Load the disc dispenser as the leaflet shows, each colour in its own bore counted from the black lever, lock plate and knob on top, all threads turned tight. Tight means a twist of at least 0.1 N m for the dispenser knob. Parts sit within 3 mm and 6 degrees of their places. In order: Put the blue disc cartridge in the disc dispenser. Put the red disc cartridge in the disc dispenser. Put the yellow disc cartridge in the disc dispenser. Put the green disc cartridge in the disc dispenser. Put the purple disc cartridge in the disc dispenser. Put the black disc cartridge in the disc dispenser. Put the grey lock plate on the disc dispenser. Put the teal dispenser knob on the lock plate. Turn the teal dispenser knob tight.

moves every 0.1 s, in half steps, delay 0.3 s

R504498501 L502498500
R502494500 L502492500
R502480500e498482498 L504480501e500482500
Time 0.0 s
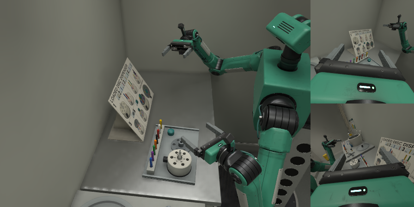C539 R519652527451507413414515550110e599718606 L532663403442507581582503558110e594746361

R502464500e500466498 L504464501e502466502
R504448501e500452500 L504450501e498452500
R504444501e496450501 L504444501e493448493
R504446503e496452499 L502446500e495450493
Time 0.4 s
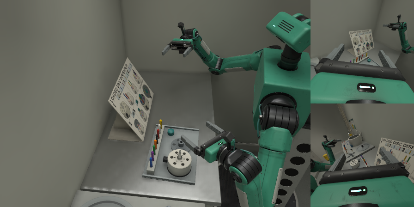C539 R518650527451507413414515550110e599716606 L532660403442507581582503558110e594744360

R502452500e498456500 L502452500e498454498
R504458501e500460500 L504458503e500458502
R504462501e502462498 L504462503e501462504
R504472503e507470497 L502472500e508470510
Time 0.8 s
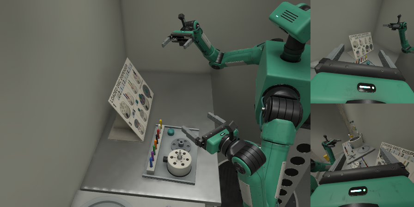C539 R519639527451507413414515550110e598706606 L532649403442507581582503558110e593734359

hold
hold
hold
hold
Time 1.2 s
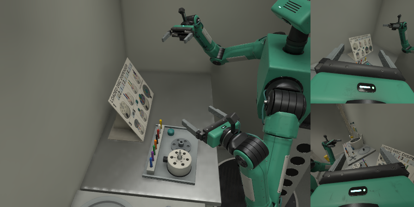C539 R519632527451507413414515550110e599698606 L532643403442507581582503558110e594726360

hold
B500502500
B498511500
R502498498 B495524500
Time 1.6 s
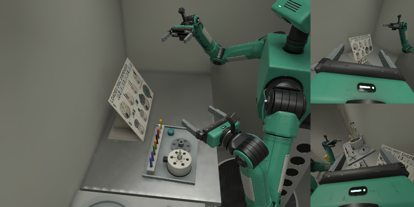C539 R518632527451507413414515550110e599698606 L532643403442507581582503558110e594726361

B492538500
B490550500
B488557500
B487561499
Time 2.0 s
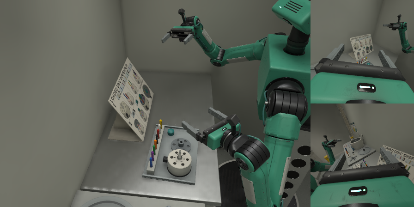C539 R518633522451507413414515550110e599698601 L531643398442507581582503558110e594726356

B488560499
B489555500
B491546501
B493535500
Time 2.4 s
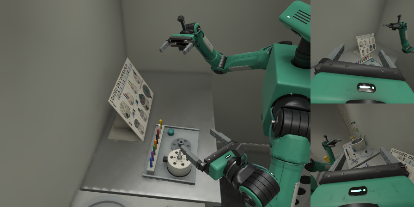C539 R515632496451507413415515550110e596698578 L528643372443507582582503557110e591726333

B496521500
hold
hold
hold
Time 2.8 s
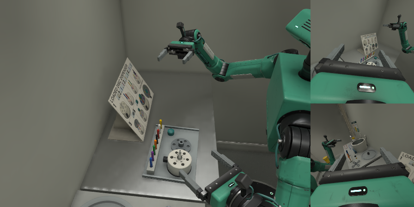C539 R513632477451507413415515550110e594698558 L526643353443507582582503557110e589726313

hold
hold
hold
hold
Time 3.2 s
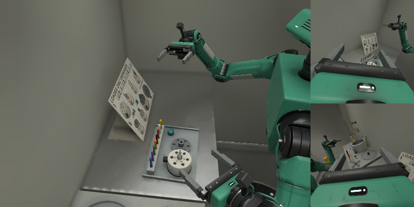C539 R513633478451507413415515550110e594698557 L526643354442507581582503557110e588726311

hold
hold
hold
R497500493503502496460
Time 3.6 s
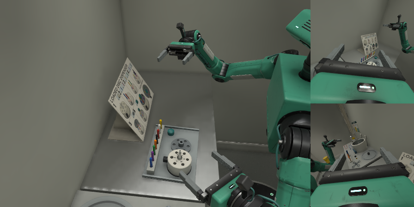C539 R513632477451507413414515550110e593698556 L526643353442507581582503558110e588726311

R489504483504504493460
R476510467507508485460
R465516452512510480460
R457520442515512475460
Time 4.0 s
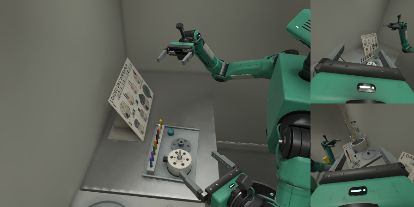C539 R512633476450509414415516551098e593697556 L526643353442507581582503558110e588726311

R454522437516514471476
R454522435518516471500
R454524437518516471500
R457524440516516471500
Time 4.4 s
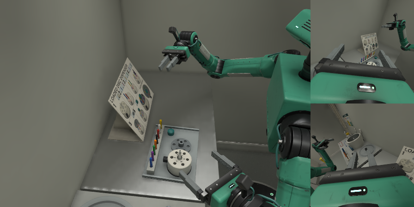C539 R504637466447524419422524558025e585690554 L526643353442507581582503558110e588726311

R459526441517516469500
R465530444519514469500
R472534447518514471500
R478538450516516471500
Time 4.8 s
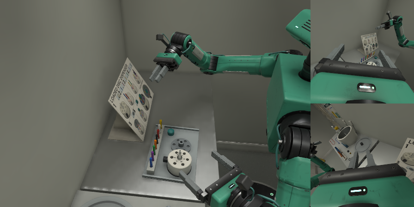C539 R494642453446545429436532570025e572678546 L526643353442507581582503558110e588726311

R483540454516516471500
R487546456517514475500
R493556456518514483500e472486445
R499570455521516498500e483506456
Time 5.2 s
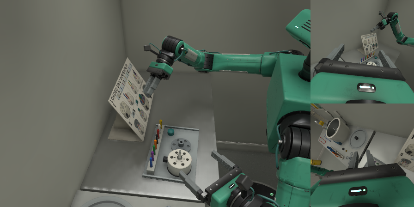C539 R487650441451565442451535580025e562668535 L526643353442507581582503558110e588726311

R505582454520516512500e492524468
R516592462521514519500
R525594470519514518500
R531594480519514516500
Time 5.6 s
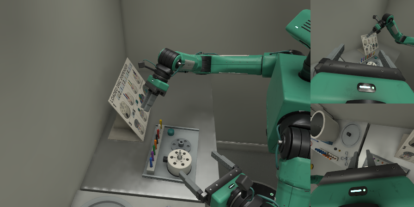C539 R485663431451576457463527589025e556665525 L526643353442507581582503558110e588726311

R536594483518512514500
R531594486516510513500
R520592490514510513500
R508586491509506508500
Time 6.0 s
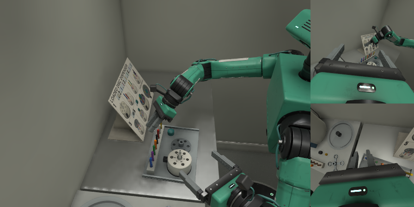C539 R490683425438574473470510595025e557672522 L526643353442507582582503557110e588726311

R500580492504502503500
R493570494
R490556498
R492538498
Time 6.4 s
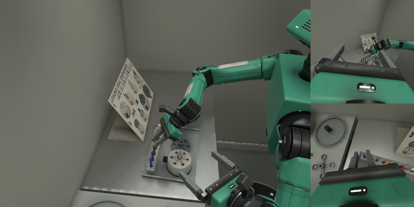C539 R493703423432571483475500597025e559681519 L526643353442507581582503558110e588726311

R496524501
R500510500
R500504502
hold
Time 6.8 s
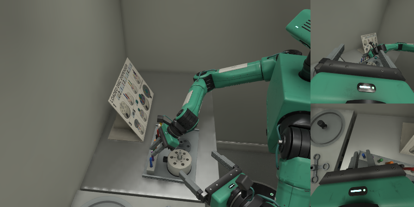C539 R490714422432571483475500597025e561687517 L526643353442507581582503558110e588726311

hold
hold
hold
hold
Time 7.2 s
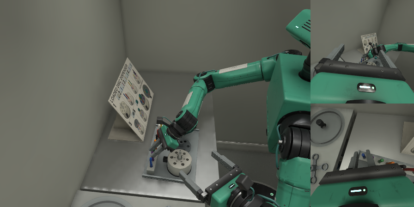C539 R490715422432571483475500597025e561688517 L526643353442507581582503558110e588726311

R504494503
hold
R504496501
R504498501
hold
R502500502
R500508500
R496520499
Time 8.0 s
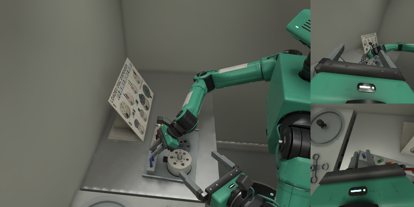C539 R490714422432571483475500597025e561688517 L526643353442507581582503558110e588726311

R495534497
R493542496
R494536499
R498522500
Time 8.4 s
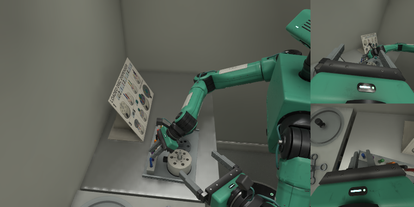C539 R489717422432571483475500597025e561689517 L526643353442507581582503558110e588726311

R500512500
R502506500
hold
hold
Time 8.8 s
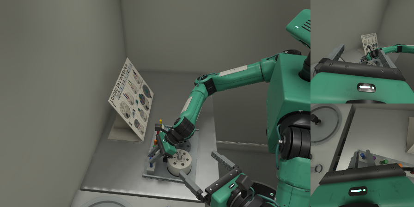C539 R488724421432571483475500597025e563692516 L526643353442507581582503558110e588726311

R502498500500500500484
hold
hold
hold
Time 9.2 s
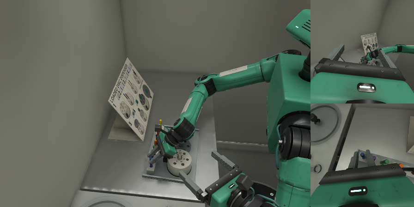C539 R488725421432571483475500597025e563693516 L526643353442507581582503558110e588726311

hold
R502496500500500500497
hold
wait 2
R504486503
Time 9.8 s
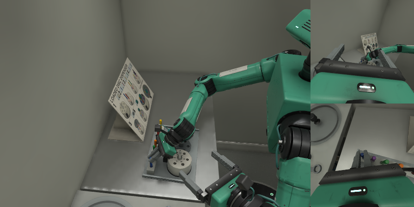C539 R488725421432571483475500597011e563693515 L526643353442507581582503558110e588726311

R504470503
R502442500
R504422501
R515404505e480452508
R532406515e486454518
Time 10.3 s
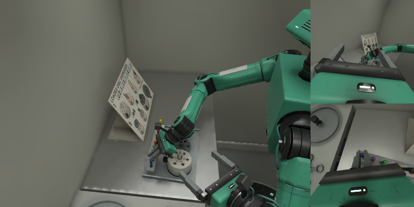C539 R488721421432571483475500597011e562691516 L526643353442507581582503557110e588726311

R560430527e501474533
R584462536e515496546
R597488543
R599500543
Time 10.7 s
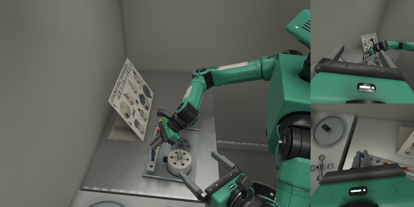C539 R492703423432571483475500597011e559683518 L526643353442507582582503557110e588726311

R584514536
R564522526
R538526516
R519524508
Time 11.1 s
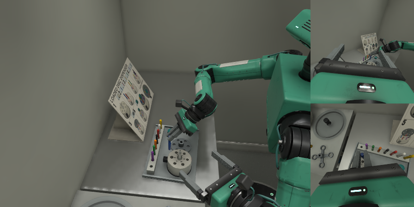C539 R511700431432571482475500597011e563684528 L526643353442507582582503557110e588726311

R505516503
R502508500
hold
hold
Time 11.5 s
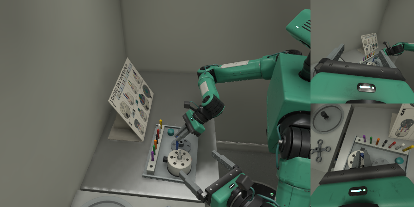C539 R518705434432571483475500597011e567688532 L526643353442507582582503557110e588726311

hold
R504506503
R502516502
R502522502
R502522502
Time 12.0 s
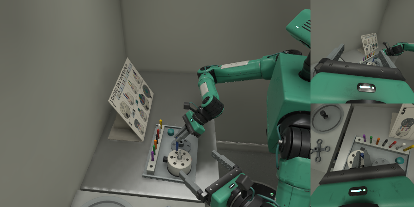C539 R518706433432571483475500597011e568688532 L526643353442507581582503557110e588726311

R502526502
R502532500
R504542501
R504546501e512518502
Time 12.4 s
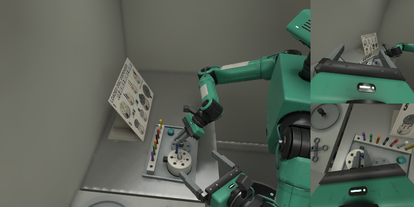C539 R518711434432571483475500597011e569691533 L526643353442507582582503557110e588726311

R504536503
R502524502
R502514500
R502506500
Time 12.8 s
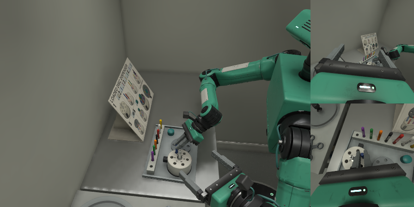C539 R518720434432571483475500597011e571694533 L526643353442507581582503558110e588726311

R504502501
hold
hold
R502502500500500500509
hold
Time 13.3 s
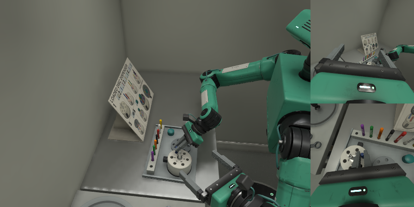C539 R518722434432571483476500597011e572696533 L526643353442507581582503558110e588726311

hold
hold
R504492501
R504480501
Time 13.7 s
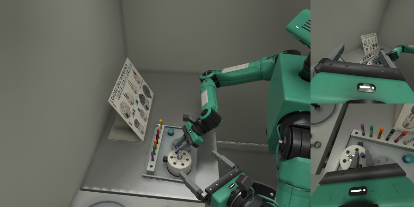C539 R517723434432571483476500597020e573696533 L526643353442507581582503558110e588726311

R502460502
R502436502
R490434520500504498505
R471454553501512494500
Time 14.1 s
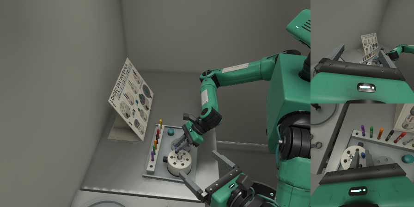C539 R518720434432571483475500597020e572696533 L526643353442507581582503558110e588726311

R455480581500520490500e508472538
R448496591500522490500
R446504593502522490500
R448508591502524490500
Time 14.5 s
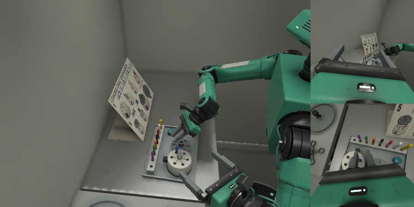C539 R513710441433573487481500598025e570690535 L526643353442507582582503558110e588726311

R455514579502520492500
R470528557501514494500
R483532533
R492526517500504500500
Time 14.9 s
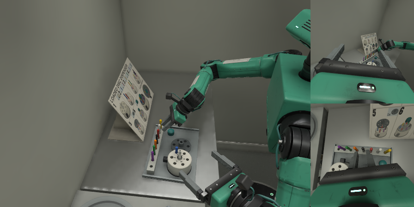C539 R502711459437578498497500600025e573686543 L526643353442507581582503558110e588726311

R499516506
R504508501500500500500
R504502501
hold
